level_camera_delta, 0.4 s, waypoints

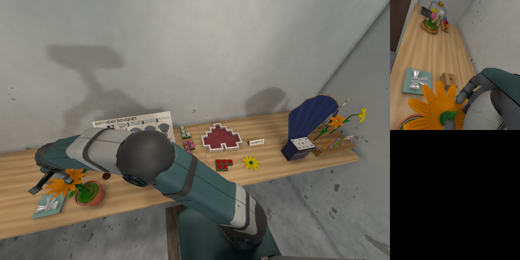R -529 556 220, -4 99 -9, -93 0 37, 19, tips 17 23 107, 17 71 107, 6 43 74. Base. Head -12 49. Camera 797, 0 75 66, 100 0 0

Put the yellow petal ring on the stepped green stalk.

R533452542500507500501t500500501i500500500m500500500 B500500500
